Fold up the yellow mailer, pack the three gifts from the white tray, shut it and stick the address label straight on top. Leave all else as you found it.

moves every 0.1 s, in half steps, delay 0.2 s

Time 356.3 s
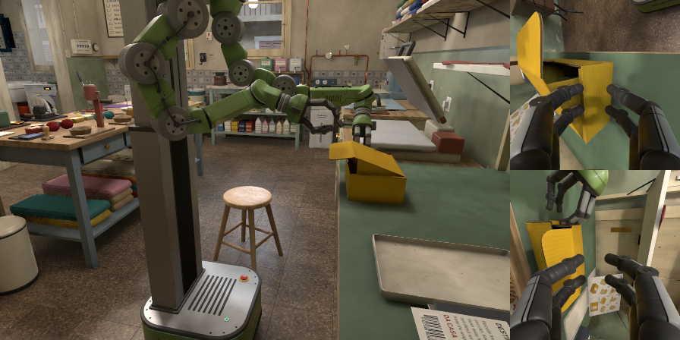C519 R559550506593531481530405494029t518477647i518522647m482523646r482478647e437545478 L591583523484572433519569570033t519524647i518475647m482476647r482524647e525529575

R496504499
R484524502501500498500
R472548506501500496500
R468562508499500494500
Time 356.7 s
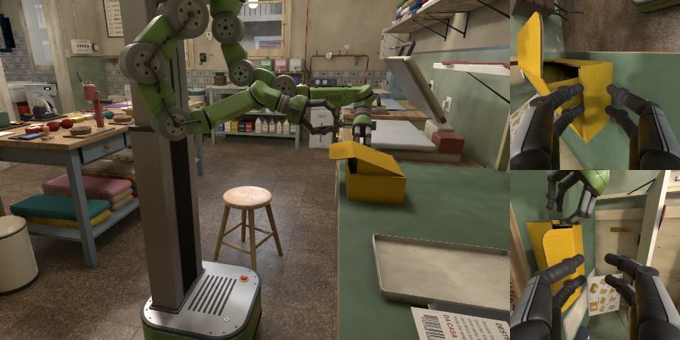C519 R558552506593530481530405494029t518477647i518522647m482523646r482478647e436545477 L591583523484572433519569570033t519524647i518475647m482476647r482524647e525529575

R469562506499500494500 Li500511497
R483562503499500494500
R500556500498500492500
R519540496
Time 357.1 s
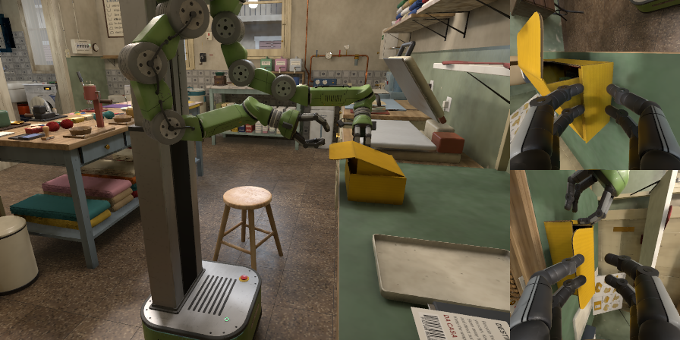C519 R552564507594527480526404494029t518477647i518522647m482523646r482478647e432547473 L591582523484572433519569570033t519524647i518476647m482476647r482524647e525529575

R531520494
R536508493
R533506493
R521504494
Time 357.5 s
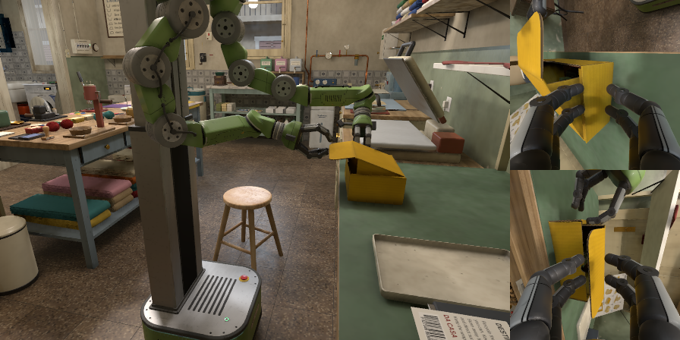C519 R558570506595524480523403495029t518477647i518522647m482523646r482478647e435549476 L591582523484572433519569570033t519524647i518476647m482476647r482524647e525529575

Li500511497
Lm500503499
hold
hold
hold
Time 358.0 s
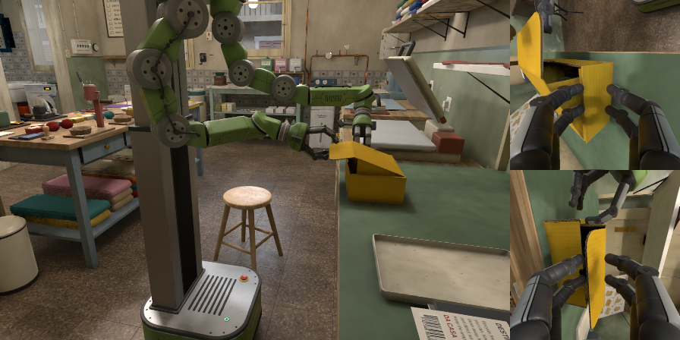C519 R561570506595524480524403495029t518477647i518522647m482523646r482478647e436550477 L591583523484572433519569570033t519524647i518476647m482476646r482524647e525529575

R502498501 Lm500503500
Li500512497
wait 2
R500500500t500506500i500495500m500495500r500505500
hold
R503500499t500506500i500495500r500505500
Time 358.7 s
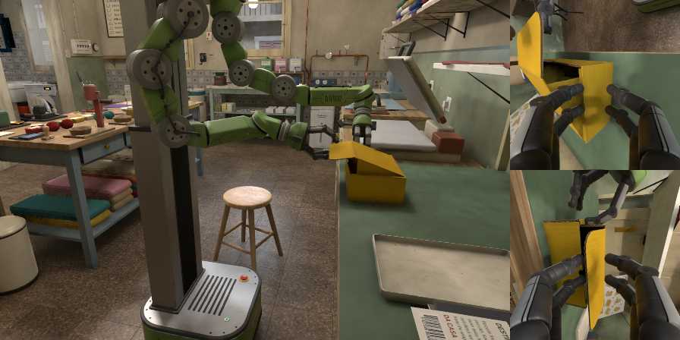C519 R561570506595524480524403495029t518478647i518522647m482523646r482478647e436550478 L591582523484572433519569570032t519524647i518476647m482476646r482524647e525529575

R503502499t500506500i500495500m500495500r500505500
R503502499t500505500i500495500m500495500r500505500
R503500499t500505500i500495500m500495500r500505500
R503500499t500506500i500495500m500495500r500505500
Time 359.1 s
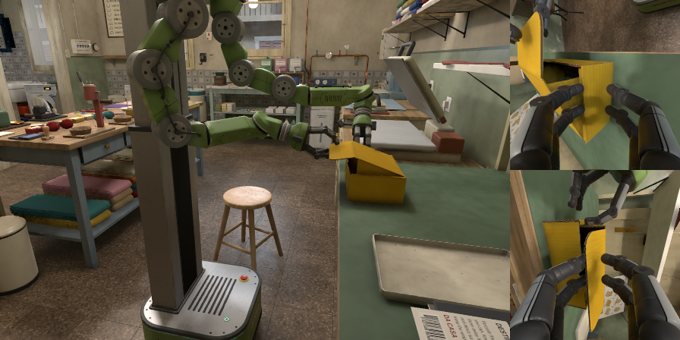C519 R562571506595524480524403495012t518487647i518515647m482516647r482485647e437550478 L591582523484572433519569570032t519524647i518476647m482476646r482524647e525529575

R503498499t500506500i500495500m500495500r500505500 Lm500502501
R506488499t500506500i500495500m500495500r500505500
R511474498t500501500i500495500m500495500r500506500
R514466497i500501500m500495500r500506500 Li500513496
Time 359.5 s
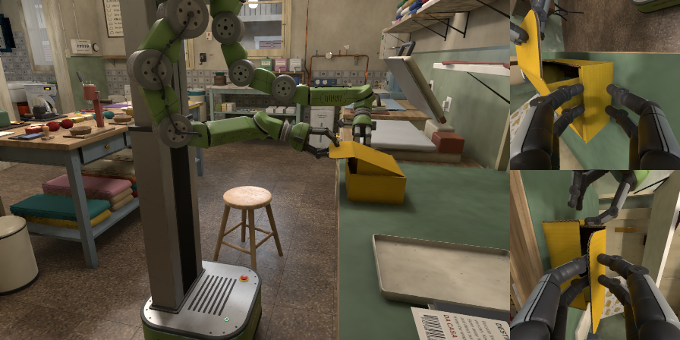C519 R563570506595524480524403495002t518492647i518510647m482510647r482490647e437550478 L591582523484572433519569570033t519524647i518476647m482476647r482524647e525529575

R515466496t500506497i500495498m500496498r500505498
R515468496t500513494i500487494m500488494r500513493 Lm500502500
R517468497t500518492i500478489m500480489r500521488
R519470496499500497500t500517491i500477488m500478488r500521488
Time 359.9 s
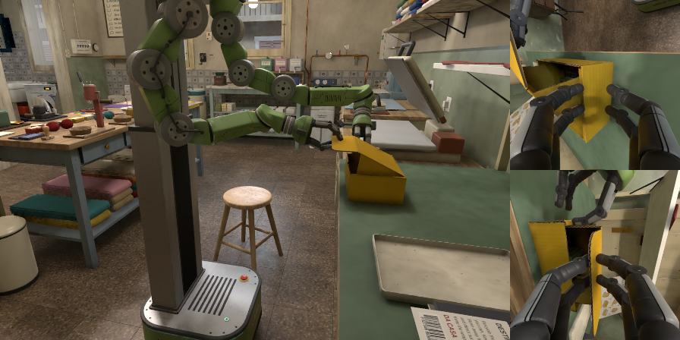C519 R565564505595524480524403495000t518493647i518509646m482508647r482493647e438549479 L591582523484572433518569570033t519524647i518476647m482476647r482524647e525529575

R525472495501500496500
R528474494501500496500
R528476494499500494500 Lm500502500
R525486495
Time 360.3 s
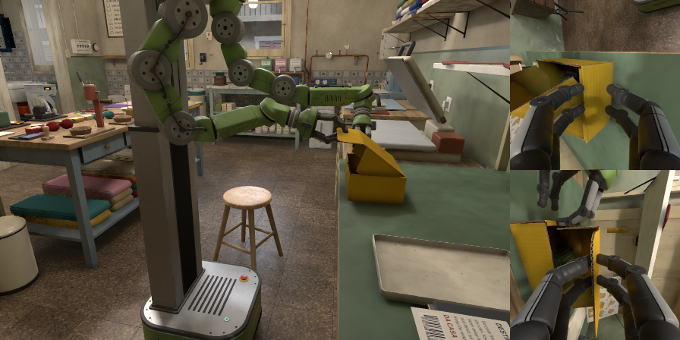C519 R570557504596522480521402495000t518495646i518508646m482508646r482494646e441549482 L591582523484572433518569570032t519524647i518476647m482476647r482524647e525529575

R522496496499500497500
R522502496501500496500
R522504496499500494500
R522514496 Lm500501499
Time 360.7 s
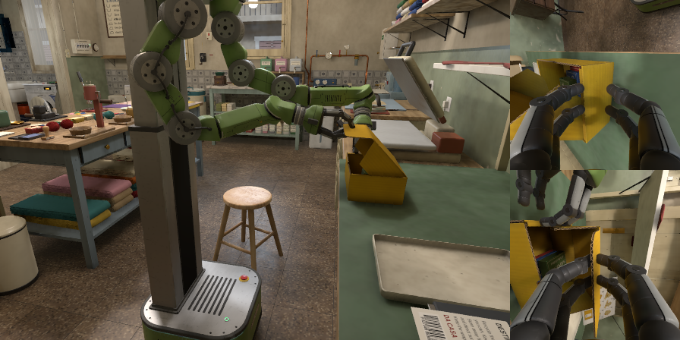C519 R574554503596519480519402496000t518495646i518508646m482508646r482494646e444549483 L591582523484572433518569570032t519524647i518476646m482477647r482524647e525529575

R522524496
R516524498
Lm500501500
hold
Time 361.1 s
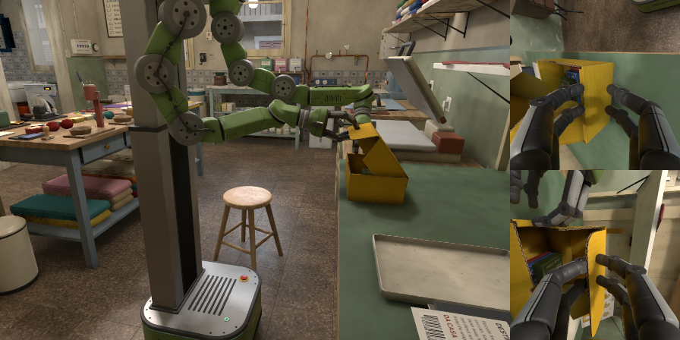C519 R577556502597516480515401497000t518494647i518508646m482508645r482494646e446550484 L591582523484572433518569570032t519524647i518476646m482477646r482524647e525529575

Lm500501501
R508514498
R514520497499500497500 L495516504
R521526494498500489500 Lm500500501
R523532494497500486500 L496518502
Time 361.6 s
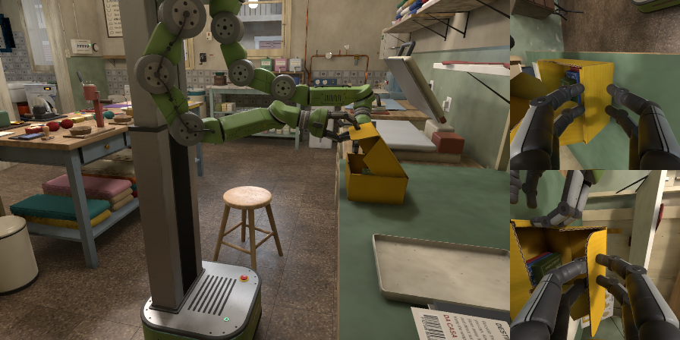C519 R577556502597515480514401497000t518494647i518508646m482508645r482494646e447551484 L591582523484572433518569570031t519524647i518477646m482477646r482524647e526529575

R522536496499500487500 Li500512497
R517534497499500494500
hold
R511526498
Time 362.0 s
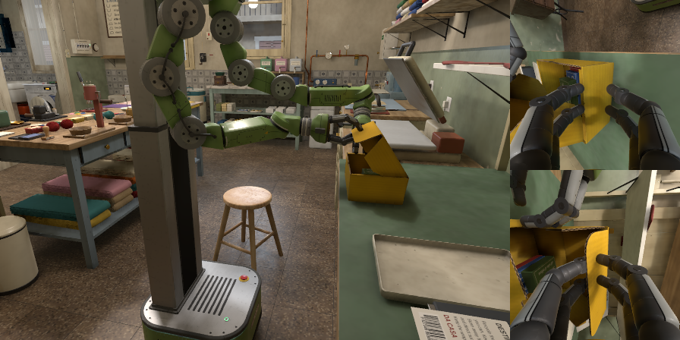C519 R580557502598502480502400499000t518494647i518509646m482509646r482494646e448554485 L591582523484572433518569570032t519524647i518476646m482476647r482524647e526529575

hold
Rt500513493i500482492m500482492r500516491
R511526498504500512500t500505498i500493498m500494498r500506497
R510528499505500518500t500499500i500500501m500501500r500499500
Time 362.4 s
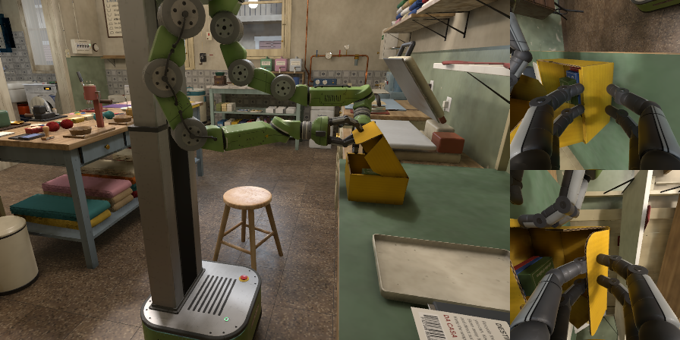C519 R580558502598499480499400501000t518494647i518510646m482510646r482494646e448554485 L591583523484572433518569570032t519524647i518476646m482476647r482524647e526529575

R508528498504500522500t500499500i500501500r500498500
R508524498504500522500t500499499i500499499m500499499r500498500 L494516501
R506520499504500519500t500500499i500498499m500498499r500498500 Li500513497
R506520499504500519500t500496498i500500499m500500499r500494499
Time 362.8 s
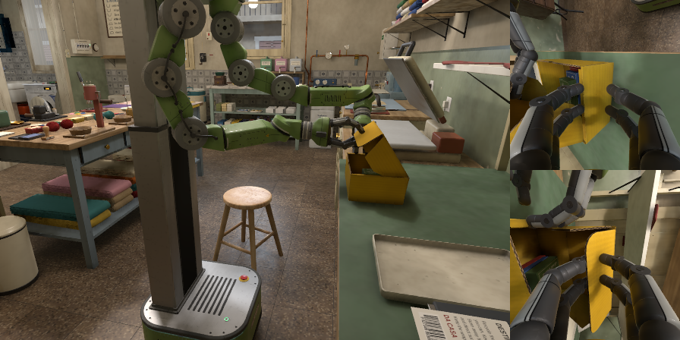C519 R581560502598506480505400499009t518490648i518515647m482515647r482492647e448554485 L591583523484572433518569570033t519524647i518476646m482476647r482524647e526529575

R503522499504500519500t500491498i500506499m500507499r500487499 Lm500502500
R503522499504500519500t500490498i500507499m500507499r500486499
R503518499504500519500t500492498i500506499m500507499r500488499
R503514499504498519500t500498500r500497500
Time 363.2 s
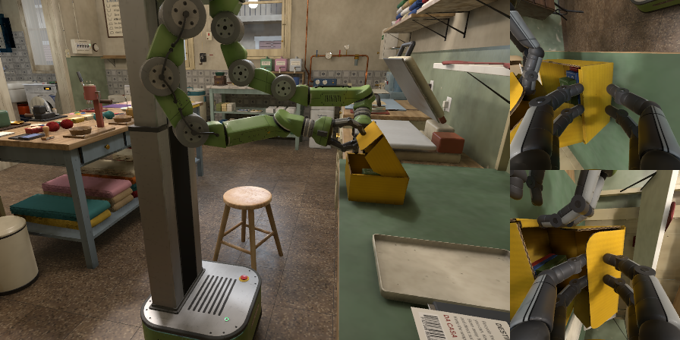C519 R581564502596518480517402496025t518481647i518522647m482522646r482482646e449551486 L591583523484572433518569570033t519524647i518475647m482476647r482524647e526529575

R503512499503498517500t500502501r500502501 Li500514497
R504510501501500513500
R504508501502500508500i500497500m500498500r500503500
Ri500496500m500497501
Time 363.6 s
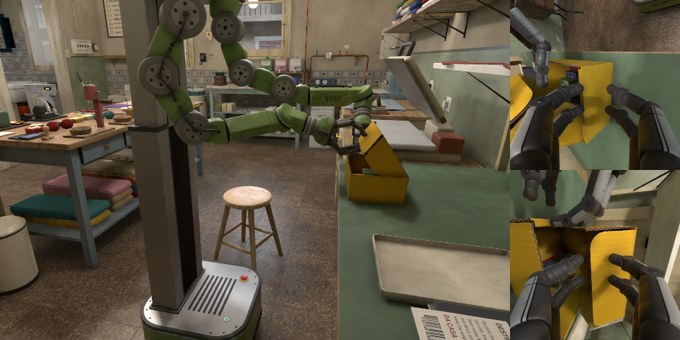C519 R581566501594528481527404494035t518478647i518528646m482529646r482477647e451550486 L591583523484572433519569570033t519524647i518475647m482476647r482524647e526529575

Ri500495500 Lm500503500
Ri500495500m500496501
Rm500495500
R500504500501500503500m500494500 Li500515497
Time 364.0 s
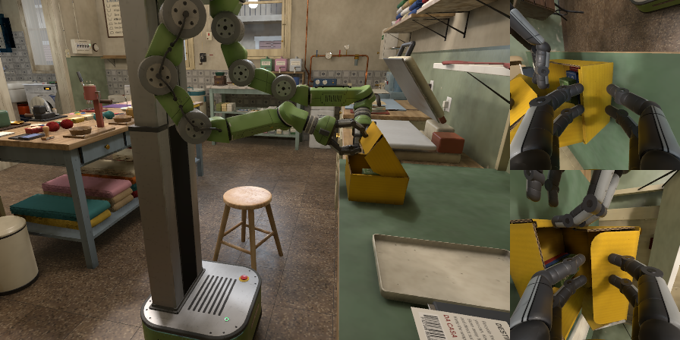C519 R581566502594530481529405494031t518479647i518526646m482529646r482479647e451549486 L591583523484572433519569570033t519524647i518475647m482476647r482524647e526529575

R496504499503500517500i500498500
R487504501506500531500m500494499
R482510502508500539500m500494499
R478518504508500542500 Li500515496
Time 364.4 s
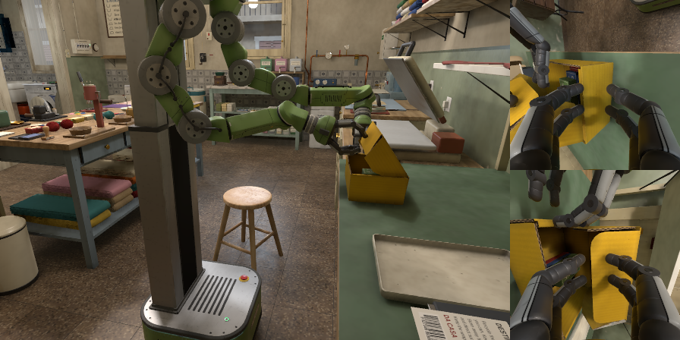C519 R581566502591536481535407493028t518479647i518522646m482526647r482479647e452548486 L591583523484572433519569570033t519524647i518475647m482476647r482524647e526529575

R481522504507500540500
R482522505508498539500
R483522503508498534500 Lm500503500
R486522503506500531500m500501501
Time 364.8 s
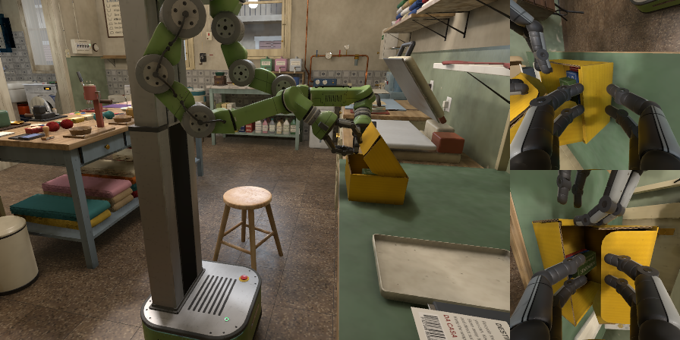C519 R577569502580557483556418489027t518479647i518522646m482522646r482479646e455544487 L591583523483572433518569570033t519524647i518475647m482476647r482524647e526529575

R492516502504500519500m500502501
Ri500500501m500503501 Lm500504500
Rm500504501
Li500516496
